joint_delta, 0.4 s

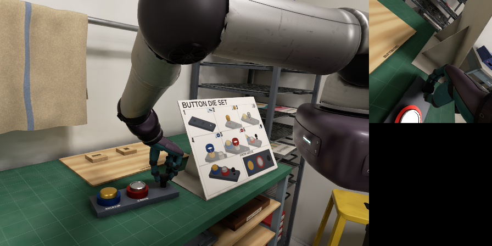R joints -38 89 -63 94 49 56 91, 458 -145 55, 0 0 -100, -58 -82 0, 25, tips 15 27 124, 23 67 126, 6 67 125, -10 42 56, -22 42 51. Torso joints 860. Base. Camera 267 502 369, 21 -95 -22, -97 -23 7

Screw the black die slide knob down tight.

R563514486416503656676485t500508498i500497499m500497499r500500500l500500500 B500500500
